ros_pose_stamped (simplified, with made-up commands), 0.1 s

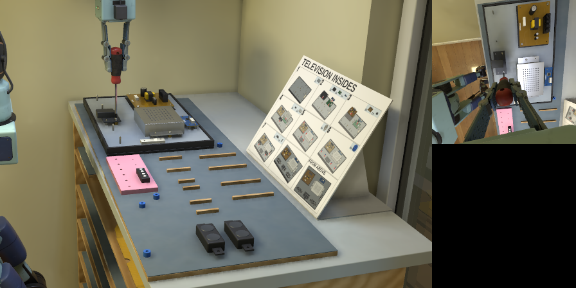R 383 216 212, 0 0 -100, 99 15 0, 30. Base. Camera 57 -1533 644, 32 88 -35, 95 -32 4
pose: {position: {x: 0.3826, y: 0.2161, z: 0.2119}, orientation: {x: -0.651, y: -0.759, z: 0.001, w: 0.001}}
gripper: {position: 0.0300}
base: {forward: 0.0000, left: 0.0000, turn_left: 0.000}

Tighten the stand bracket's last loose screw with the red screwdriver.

pose: {position: {x: 0.3824, y: 0.2162, z: 0.2092}, orientation: {x: -0.823, y: -0.569, z: 0.000, w: 0.001}}
gripper: {position: 0.0163}
base: {forward: 0.0000, left: 0.0001, turn_left: 0.000}
